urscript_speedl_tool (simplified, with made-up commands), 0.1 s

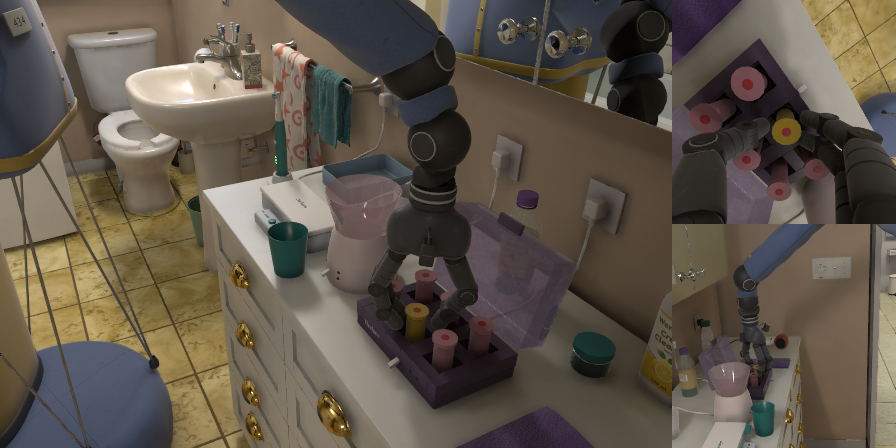R 118 527 680, -3 100 -2, -97 -2 22, 37, tips 0 -30 176, 15 30 178, -15 29 178. Camera 600, 0 49 87, 100 0 0

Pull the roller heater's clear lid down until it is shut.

speedl(in_tool([-0.001, -0.003, -0.087, 0.00, 0.00, 0.00]), a=5)
rq_move(192)
set_thumb([0.000, 0.000, 0.000])
set_index([0.000, 0.000, 0.000])
set_middle([0.000, 0.000, 0.000])
